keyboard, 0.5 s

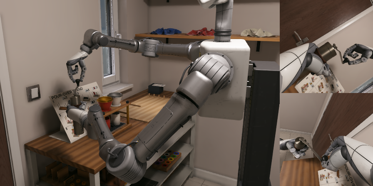R -321 305 1337, 6 100 -4, -92 4 -38, 8, tips 16 33 134, 17 68 135, 7 47 72, -11 44 64. L -306 401 1261, -4 -17 98, 99 10 6, 0, tips 18 -41 121, 22 -45 100, 6 -33 92, -9 -28 81. Base. Camera 1564, 0 27 96, 100 1 0

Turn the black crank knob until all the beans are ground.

R> d53 r2 s9 x8 middle 0 1 -3 ring 0 2 -2 L> a1 thumb -1 2 1
